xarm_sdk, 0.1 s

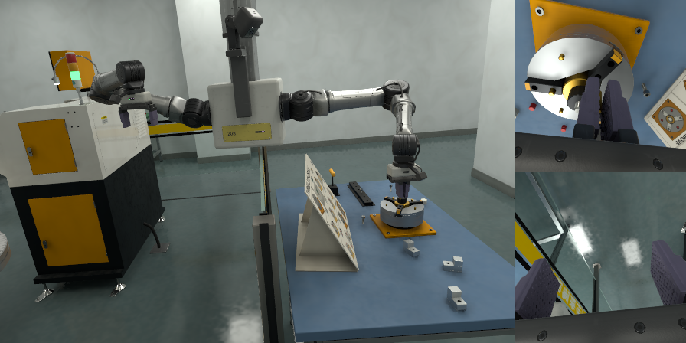R 365 -325 463, 0 0 -100, 0 -100 0, 94. L 315 576 150, 0 0 -100, 14 -99 0, 7. Base. Camera 1501 273 628, -94 -16 -30, -14 99 -9
right.set_servo_cartesian([364.8, -324.5, 463.4, 180.0, 0.0, 0.0])
right.set_gripper_position(850)
left.set_servo_cartesian([315.5, 576.3, 150.4, 179.8, 0.3, 7.9])
left.set_gripper_position(61)
base.move(0.0, 0.0, 0.0)

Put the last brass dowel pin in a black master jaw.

right.set_servo_cartesian([364.3, -324.5, 463.2, 180.0, 0.0, 0.0])
left.set_servo_cartesian([315.4, 576.2, 133.4, 179.9, 0.1, 7.9])
left.set_gripper_position(0)
base.move(0.1, 0.0, 0.0)
